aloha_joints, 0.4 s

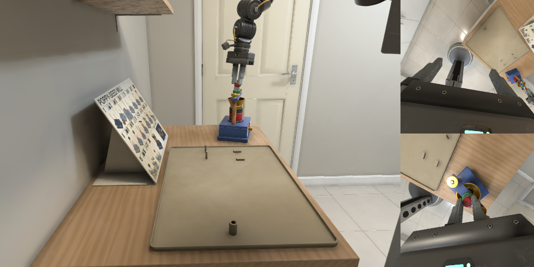R joints 54 118 -89 105 -47 12 -113, 173 -697 1104, 17 4 -99, 24 -97 0, 21. L joints 154 -13 -132 87 -27 64 -156, 454 -49 1431, 0 0 -100, 0 -100 0, 110. Torso joints 935. Base. Camera 876 193 1275, -48 -81 -34, -86 51 -1
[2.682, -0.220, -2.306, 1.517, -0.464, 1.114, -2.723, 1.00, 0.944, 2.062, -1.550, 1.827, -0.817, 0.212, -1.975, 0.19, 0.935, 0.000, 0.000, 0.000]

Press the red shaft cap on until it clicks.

[2.683, -0.219, -2.307, 1.518, -0.464, 1.114, -2.724, 1.00, 0.933, 2.054, -1.522, 1.833, -0.857, 0.198, -1.964, 0.32, 0.935, 0.000, 0.000, 0.000]
